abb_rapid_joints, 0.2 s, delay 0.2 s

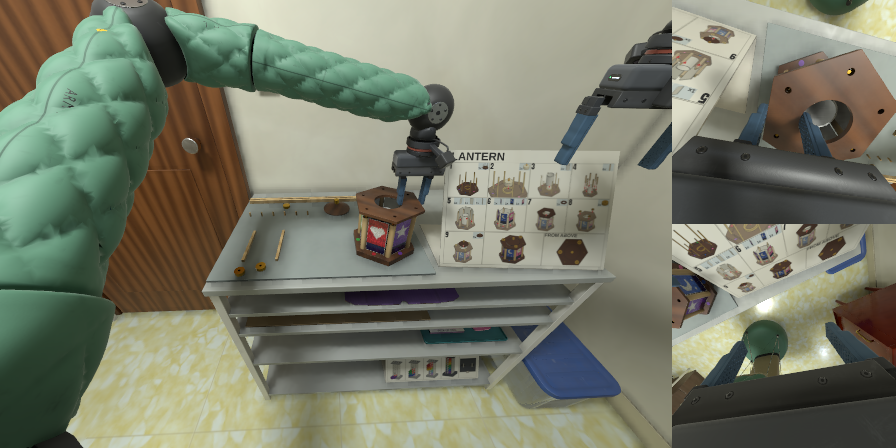R joints 129 67 -96 120 -62 107 -124, 561 -356 320, 0 0 -100, 0 -100 0, 110. L joints 120 18 -108 104 116 -76 88, 675 -96 159, 0 -1 -100, -19 98 -1, 45. Torso joints 451. Base. Camera 147 10 446, 80 14 -59, 16 -99 0
T_ROB_R: MoveAbsJ [128.6,67.2,-96.4,120.2,-62.1,107.3,-123.6], vmax, fine, tool0;
T_ROB_R: g_MoveTo 110.0;
T_ROB_L: MoveAbsJ [120.2,18.4,-108.4,104.0,116.2,-75.9,88.4], vmax, fine, tool0;
T_ROB_L: g_MoveTo 44.7;
Set_torso [450.9];
Set_base [0.0,0.0,0.0];

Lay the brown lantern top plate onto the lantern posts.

T_ROB_L: MoveAbsJ [119.6,18.4,-108.9,104.5,115.0,-75.1,89.0], vmax, fine, tool0;
T_ROB_L: g_MoveTo 36.5;
